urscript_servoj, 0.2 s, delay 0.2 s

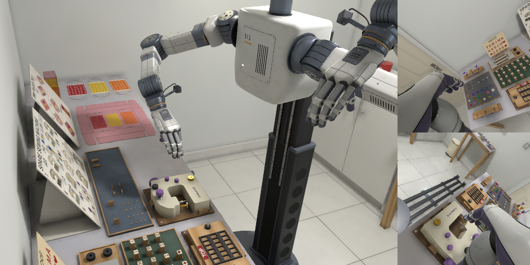R joints 58 50 -81 115 88 -54 -40, 397 -90 177, 0 0 -100, -11 99 0, 96, tips 15 -12 123, 21 102 125, 4 106 125, -12 107 121, -28 105 102. L joints -49 74 100 122 96 -102 17, 320 473 535, 0 0 -100, -100 0 0, 96, tips 15 12 123, 21 -106 124, 4 -106 125, -13 -107 122, -28 -104 102. Torso joints 836. Base. Camera 939 921 859, -48 -74 -48, -85 53 4
servoj([1.0036, 0.8650, -1.4095, 1.9989, 1.5275, -0.9417, -0.6995]) # right
rq_move(0) # right
set_thumb([0.015, -0.012, 0.123]) # right
set_index([0.021, 0.102, 0.125]) # right
set_middle([0.004, 0.106, 0.125]) # right
set_ring([-0.012, 0.107, 0.121]) # right
set_little([-0.028, 0.105, 0.102]) # right
servoj([-0.8613, 1.2990, 1.7446, 2.1220, 1.6798, -1.7798, 0.2900]) # left
rq_move(0) # left
set_thumb([0.015, 0.012, 0.123]) # left
set_index([0.021, -0.106, 0.124]) # left
set_middle([0.004, -0.106, 0.125]) # left
set_ring([-0.013, -0.107, 0.122]) # left
set_little([-0.028, -0.104, 0.102]) # left
set_torso([0.836])
set_base([0.000, 0.000, 0.0000])

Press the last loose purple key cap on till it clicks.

halt
